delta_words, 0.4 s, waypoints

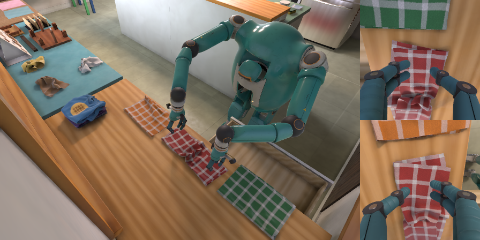R -24 901 744, -5 100 -6, 74 8 67, 36, tips 0 -27 146, 12 26 147, -12 26 147. L 163 910 523, -6 100 -4, -72 -7 -69, 35, tips 0 27 146, 12 -26 147, -12 -26 147. Base. Camera 1761, 0 74 67, 100 0 0

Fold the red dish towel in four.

R left 1 down 10 away 1 tipaway 1 tipright 1 close 1i500501500m500501500 L left 1 down 9 tipright 1 open 1t500500500i500500500m500500500 B500500500
